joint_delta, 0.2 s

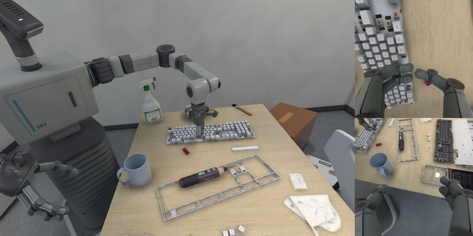R joints 56 40 -32 134 68 -89 98, 563 -94 215, 33 54 -77, 86 -51 0, 108, tips 0 -63 145, 12 62 147, -12 62 147. L joints 110 76 -105 94 -89 80 -36, 552 437 55, 0 0 -100, 58 -81 0, 2, tips 0 11 129, 12 -9 130, -12 -9 130. Torso joints 147. Camera 1000 -61 581, -65 55 -53, 69 71 -11

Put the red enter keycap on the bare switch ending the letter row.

R500500500500500500500501t500500500i500500500m500500500 L493494505521496499423520t500510501i500489501m500489501
